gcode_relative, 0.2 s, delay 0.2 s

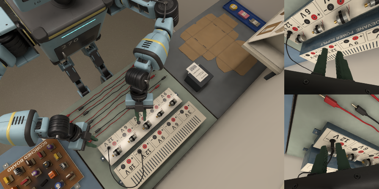R 545 -251 100, 45 24 -86, -67 73 -15, 19. L 612 -25 191, 46 -24 -86, 66 74 14, 19. Base. Camera 721 -186 923, -24 30 -92, 66 74 7

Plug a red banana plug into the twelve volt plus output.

T1 G91 G1 X-5.0 Y-3.3 Z5.6 A-6.2 B3.5 C3.4 S18.8
T2 G91 G1 X-12.5 Y26.5 Z1.1 A6.2 B3.8 C-3.2 S18.8
